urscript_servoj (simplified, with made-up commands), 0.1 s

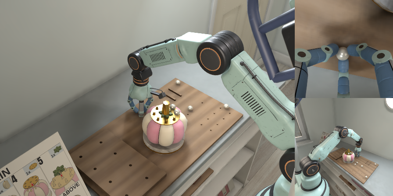R joints 1 45 72 1 55 -79, 598 -13 29, 0 1 -100, 22 97 0, 16, tips 0 -18 146, 12 7 146, -14 7 146. Torso joints 269. Base. Camera -87 742 970, 50 -58 -65, -75 -67 2
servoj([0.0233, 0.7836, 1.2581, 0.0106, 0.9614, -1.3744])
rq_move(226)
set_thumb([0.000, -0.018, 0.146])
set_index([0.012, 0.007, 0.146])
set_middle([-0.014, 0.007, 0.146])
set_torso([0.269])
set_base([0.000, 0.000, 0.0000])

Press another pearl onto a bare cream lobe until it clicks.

servoj([0.0234, 0.7616, 1.2553, 0.0104, 0.9857, -1.3742])
rq_move(253)
set_thumb([0.000, -0.010, 0.142])
set_index([0.003, 0.001, 0.141])
set_middle([-0.003, 0.003, 0.141])
